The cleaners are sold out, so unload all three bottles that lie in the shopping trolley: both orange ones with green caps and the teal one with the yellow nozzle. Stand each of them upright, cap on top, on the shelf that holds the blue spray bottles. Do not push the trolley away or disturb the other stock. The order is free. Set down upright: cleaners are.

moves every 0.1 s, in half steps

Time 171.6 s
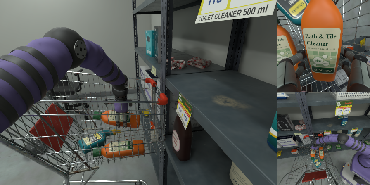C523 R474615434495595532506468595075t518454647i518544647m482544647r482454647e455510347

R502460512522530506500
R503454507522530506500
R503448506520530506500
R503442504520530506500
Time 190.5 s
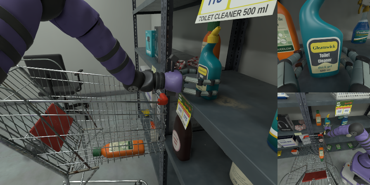C523 R556547377600506502502502400097t518443647i518556647m482556647r482444647e455484331

hold
Rt500501500
Rm500499500
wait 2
R475496499t500499500i500501500m500501500r500499500
R449494500496496501500
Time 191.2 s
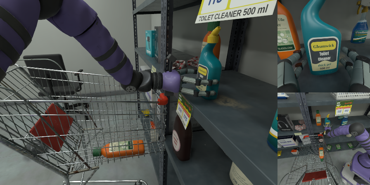C523 R553546377600506503503501400097t518444647i518556647m482556647r482444647e454483330

R437488510488488502500
R444486515482480501500t500497500i500503500m500503500r500497500
R457488519476474501500t500495500i500505500m500505500r500496500
R469488520474472501500
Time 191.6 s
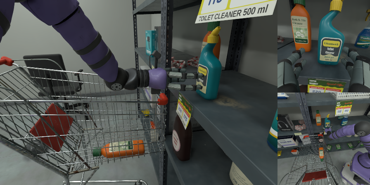C523 R541544380598509518519486403104t518440647i518560647m482559647r482441647e447476326

R476488523476472501500
R478490523476472501500
R478494521474474503500
R476494521474474503500
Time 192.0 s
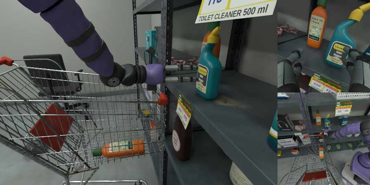C523 R536542386592515535538468413107t518439647i518561647m482561647r482440647e445471320

R472496524476472501500
R470498524476472501500
R468502523476472501500
R462504524476472501500
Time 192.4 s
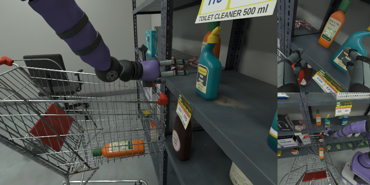C523 R529543392583523551555453431107t518439647i518561647m482561647r482440647e444467315

R458510524474472501500
R456512527474472501500
R456514527476472501500
R454516527476472501500
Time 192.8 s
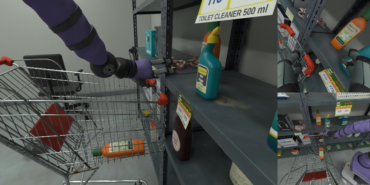C523 R519546398571535561568442455107t518439647i518561647m482561647r482440647e442464312

R456518525475472499500
R458520526473472499500
R461522528474474501500
R463522528476474501500
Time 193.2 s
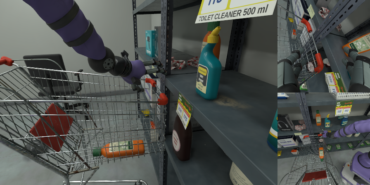C523 R509551404558547567574435481107t518439647i518561647m482561647r482440647e441464311

R462524524475472499500
R464524523473472499500
R464526523473474499500
R464528523475474499500
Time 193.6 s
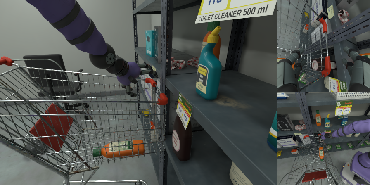C523 R500557409545560566574434510107t518439647i518561647m482561647r482440647e441465313

R465530519475472499500
R467530517473474499500
R464532515473474499500
R462536513473474497500
